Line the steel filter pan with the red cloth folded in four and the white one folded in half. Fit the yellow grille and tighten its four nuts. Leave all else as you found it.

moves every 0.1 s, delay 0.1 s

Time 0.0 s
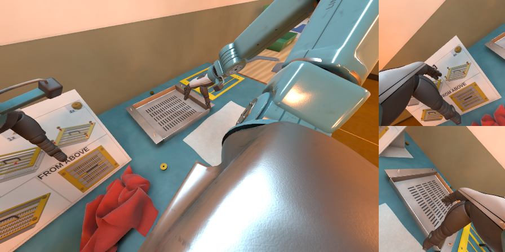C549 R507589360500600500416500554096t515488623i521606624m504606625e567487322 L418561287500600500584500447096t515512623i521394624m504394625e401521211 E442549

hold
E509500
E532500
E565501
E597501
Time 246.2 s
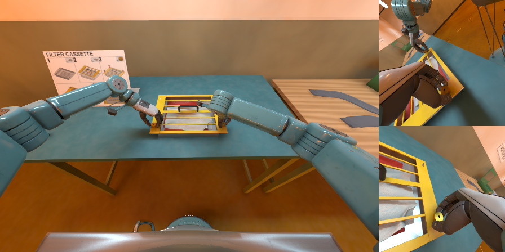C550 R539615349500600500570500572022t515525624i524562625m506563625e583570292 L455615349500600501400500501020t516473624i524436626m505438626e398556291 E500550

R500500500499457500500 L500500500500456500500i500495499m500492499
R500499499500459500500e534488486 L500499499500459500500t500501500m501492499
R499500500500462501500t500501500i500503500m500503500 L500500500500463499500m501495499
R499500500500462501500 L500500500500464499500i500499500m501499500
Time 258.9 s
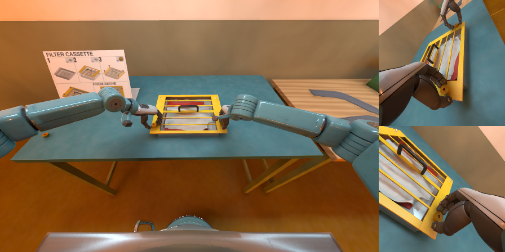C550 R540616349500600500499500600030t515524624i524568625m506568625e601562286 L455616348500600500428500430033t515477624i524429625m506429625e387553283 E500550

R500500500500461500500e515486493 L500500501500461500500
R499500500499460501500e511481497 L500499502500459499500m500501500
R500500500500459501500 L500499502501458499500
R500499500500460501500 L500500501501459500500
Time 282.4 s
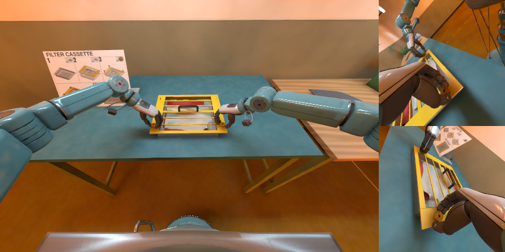C550 R539616349500600500427500569030t515525624i524569626m507569625e607549285 L455616348501600500400501509016t515472624i525441625m506440625e400557291 E500550

Rt501504500i500495500m499495500
hold
Ri500494500m500495500
Rt500501500i500494500m500495500
Rt500498500i500494500m500495500
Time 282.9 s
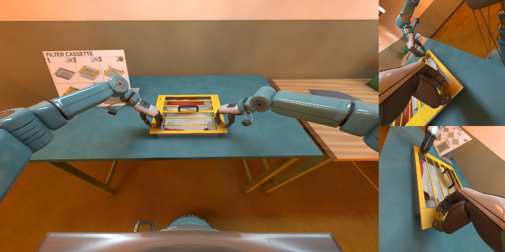C550 R539616349500600500428500569022t515527624i524564626m506564625e607549285 L455616348501600500400501509016t515472624i525441625m506440625e400557291 E500550

Rt500499500i500498499m500499499
Rt501508498i499496498m500498498
R500500499t501516496i498492497m500494497
Rt502521494i498489496m499490496
Ri498488496
Rt503517495
Rt503512497i498491498m500494498
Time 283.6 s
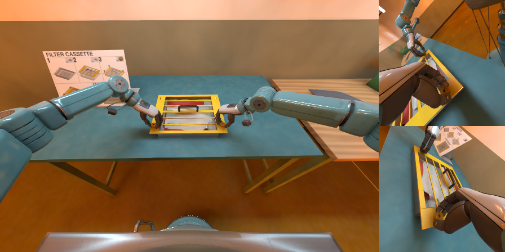C550 R539616349500600500428500569017t514530624i524562625m506561625e607549285 L455616348501600500400501509016t515472624i525441625m506440625e400557291 E500550

R500500500500503500500t503514496i498490497m500493497
R500500500500511500500
R500500500500517500500t503513496i499491497m500494497
R500500500500519500500m500493497
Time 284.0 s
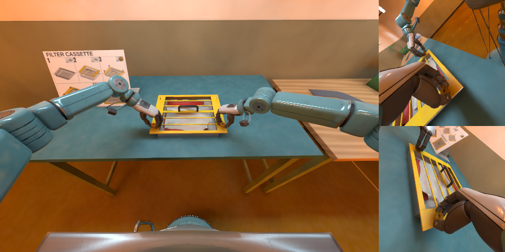C550 R539616349500600500435500576018t513529624i524561626m506562625e607549284 L455616348501600500400501509016t515472624i525441625m506440625e400557291 E500550

R501500501500520500500t504515496m500492497
R501500501500520500500t505517495i498491497m500490496
R501500500500520500500t506519494i497490496m499489495
R501500500500520500500e496501503
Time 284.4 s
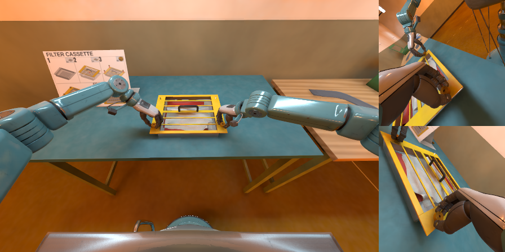C550 R539616349500600500459500591017t512529624i525560625m507563625e607551284 L455616348501600500400501509016t515472624i525441625m506440625e400557291 E500550

R501500501500521500500m499488495 Li498507498m499515492
R501499501500521499500t508518495
R502499501500520499500
R502500501500520500500t510518494i498491497
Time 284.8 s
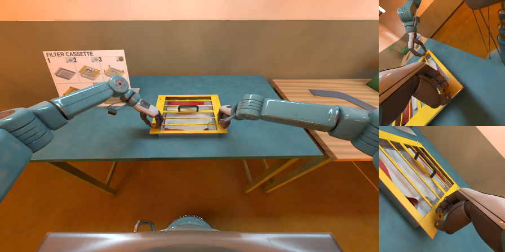C550 R539616349500600500487500599016t510530623i524559625m506562625e604553286 L456616348501600500400501509016t515472624i525441626m506440625e400557292 E500550

R503500501500518500500
hold
R502499501500504499500t511518494
hold
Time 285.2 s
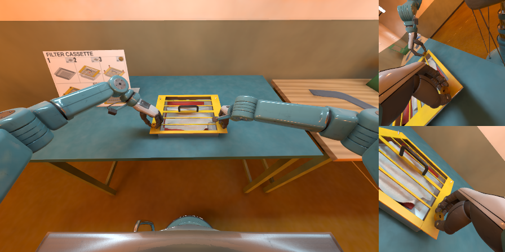C550 R539616349499600500505500600015t510530623i525559625m506562625e601555288 L456616348501600500400501509016t515472624i525441626m506440625e400557292 E500550

hold
R503500501499499500500t508511497i498495498m500493497
R503500501499497500500t501502500i500499500m500499500
R503500501500496500500t500499500i500501500m500501500
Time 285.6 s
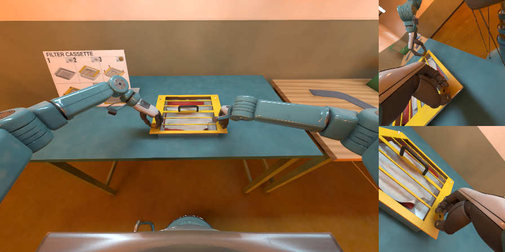C550 R539616349499600500504500600016t511530623i525559625m506563625e601555288 L456616348501600500400501509016t515472624i525441626m506440625e400557292 E500550

R502500500500493499500t500499500i500502500m500501500
R502500500499477499500t500499500i500502500m500502500
R501501500499459500500t500498500i499502500m500503500e516485491
R500501500500455500500t500496500i499503500m500504500
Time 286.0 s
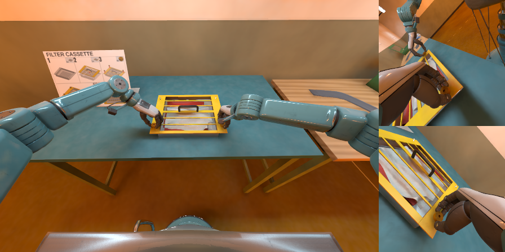C550 R539616349500600500479501598021t510528624i526562625m506565625e604554286 L455616348501600500400501509016t515472624i525441626m506441625e400557292 E500550

R500500500500460500500i499503500e506484498
R499499500500465501500t500499500i500502499
R500498501500477501500t500501500
Rt502501500i500503500
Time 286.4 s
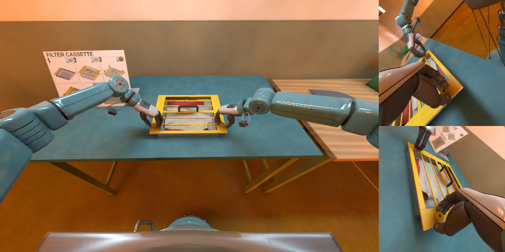C550 R539616349500600500431500572027t510525623i525565625m506568625e607548285 L455616348501600500400501509016t515472624i525441626m506441625e400557292 E500550

R499500501500498500500t503500501
Rt504499501i499502501m500501500
hold
Rt502502500i499499500m500498500
Rt501506500i500495500m500495500
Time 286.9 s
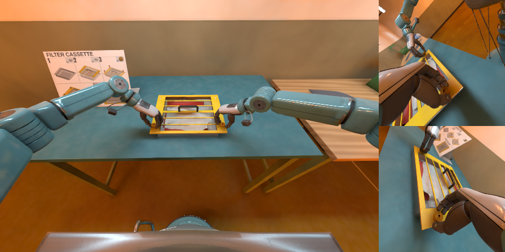C550 R539616349500600500428500569029t514525624i524568625m506569625e607547285 L455616348501600500400501509016t515472624i524441626m506441625e400557292 E500550

Ri500495500m500495500
Rt501505500i500495500m500495500
R500500500t500499500i500494500m500495500
Ri500499500m500495500
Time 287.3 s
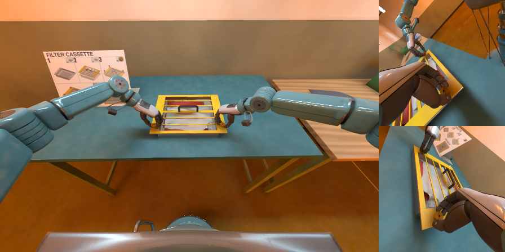C550 R539616349500600500428500569020t515529625i524564626m506563626e607547285 L455616348501600500400501509016t515472624i524441626m506441625e400557292 E500550

Rt501507498i499496498m500497498
Rt502517496i498493498m500495497
Rt503523493i498490497m500492496
Ri498489497m499491496
Ri498488496m499490496
R500500500500506500500
R500500500500513500500t503521493
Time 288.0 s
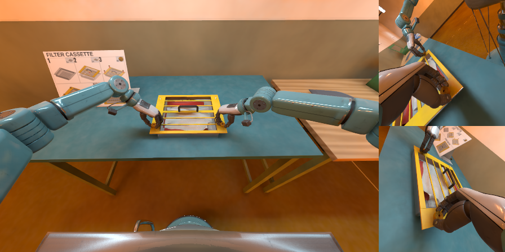C550 R539616349500600500428500569017t515531624i524563626m506562625e607547285 L455616348501600500400501509016t515472624i524441626m506441625e400557292 E500550

R500500500500518500500
R500500501500519500500
R500500501500519500500e498501502
R501500501500519500500
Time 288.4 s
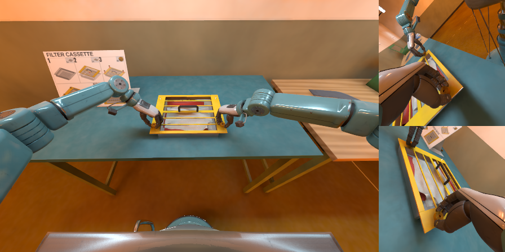C550 R539616349500600500442500582016t512531624i524562625m506562625e607548285 L455616348501600500400501509016t515472624i525441626m506441625e400557292 E500550

R501500501500519500500t509521493i498490497m500489495
R501500501500519500500
R501500501500519500500t512521493i498491497m499488495
R501500501500520500500
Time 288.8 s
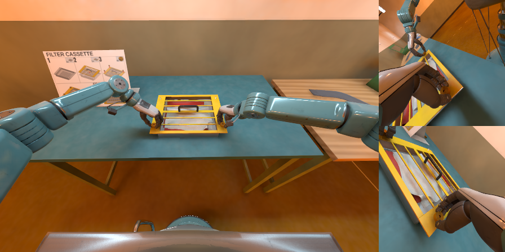C550 R539616349499600500469500595016t508531624i524560625m507563626e606549286 L456616348501600500400501509016t515472624i524441626m506441625e400557292 E500550

R502500501500520500500t515521493
R500500500500519500500
R500500501500513499500
R500500501t516521493i497489496m500491496
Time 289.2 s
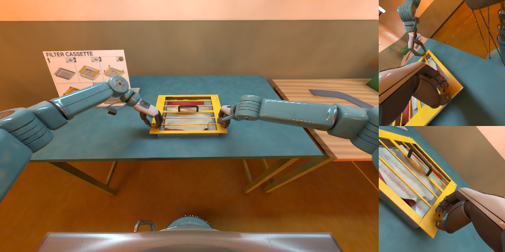C550 R539616349499600500496499600015t508532623i525561625m506561625e603552287 L455616348501600500400501509016t515472624i524441626m506441625e400557292 E500550

hold
hold
R501500501499499500500t507513496i498494498m500494497 L498500501500498501500t497489497i499504499m500509496
R501500501499497500500t500502500i500499500m500499500e502495500 L498500502500496501500t499498500i500501500m500502500
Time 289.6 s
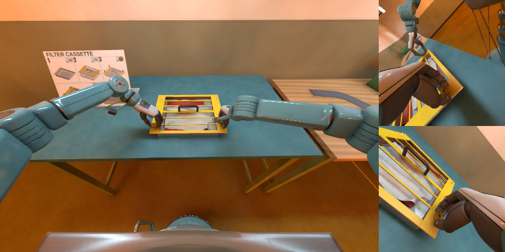C550 R539616349500600501500499600015t513531624i525561625m506561625e602552288 L455616348501600500400501509016t515472624i524441626m506441625e400557292 E500550

R501500501500496500500t499499500i500501500m500501500 L498500502500495501500t500501500i500499500m500499500
R501500501500494500500t500499500i500502500m500501500 L498500501500492500500t500502500i500499500
R500501500500485500500t500499500i499502500m500502500 L498501501500478500500i500498499m500499499
R500501500500475500500t500499500i500502500m500503500 L498501502499462501500t500503499i500498499m500499499
